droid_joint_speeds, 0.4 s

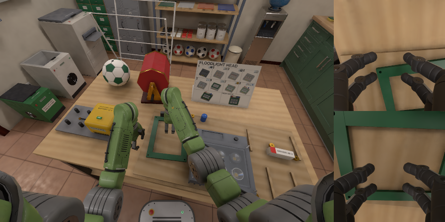R joints -22 6 54 44 132 132 -23, 531 -18 99, -1 0 -100, -100 6 1, 43, tips 19 -30 147, 18 30 147, -18 29 147, -18 -29 147. L joints -6 -30 72 70 122 145 -70, 432 163 112, 0 1 -100, 95 -30 0, 39, tips 19 28 146, 18 -27 146, -18 -28 146, -18 28 146. Torso joints 805. Base. Head 0 52. Camera 109 1 785, 62 0 -79, 0 -100 0

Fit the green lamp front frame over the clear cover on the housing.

[0.30, 0.81, -0.77, -0.42, 0.35, -0.60, 0.16, 0.66, 0.000, 0.000, 0.000, 0.000, 0.000, 0.000, 0.000, 0.000, 0.000, 0.000, 0.000, 0.000, -0.62, 0.09, -0.54, 0.36, 0.15, -0.20, 1.09, 0.66, 0.000, 0.000, 0.000, 0.000, 0.000, 0.000, 0.000, 0.000, 0.000, 0.000, -0.003, 0.001, 0.000, 0.000, 0.000, 0.000, 0.00, 0.00]
